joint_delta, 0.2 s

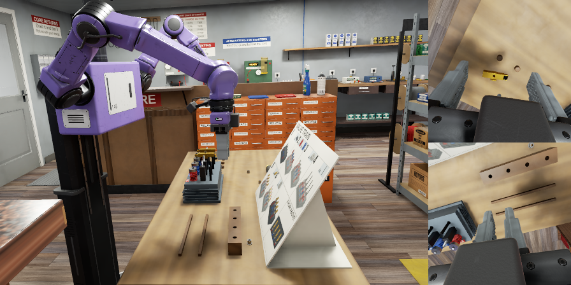R joints 132 22 24 83 -18 -71 37, 579 -244 229, 0 0 -100, 8 -100 0, 18. L joints 154 21 -21 116 -14 -30 31, 426 437 174, 9 7 -99, 55 -84 -1, 88. Torso joints 827. Base. Camera 782 -1055 474, -26 93 -25, 96 26 -5

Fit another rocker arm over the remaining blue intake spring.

R498500500498501499499500 L397382487640424877478500 B500500500
